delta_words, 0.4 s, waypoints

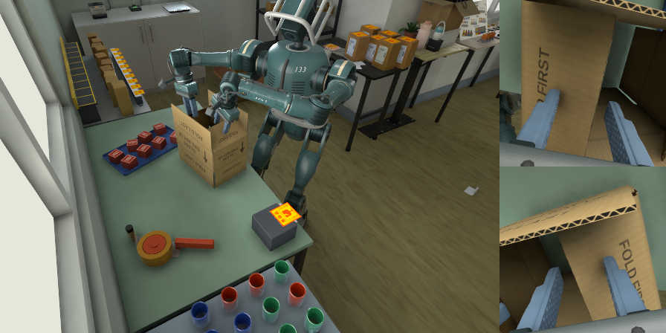R -224 628 1035, 14 97 -19, -60 24 76, 42. L -100 631 947, -21 94 26, -60 -33 72, 47. Base. Camera 880, 1 66 75, 100 -1 0

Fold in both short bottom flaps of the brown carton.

R right 15 down 34 near 18 tipnear 1 tipright 1 close 1 L left 9 down 29 away 11 tipaway 12 tipleft 10 close 18 B500500500
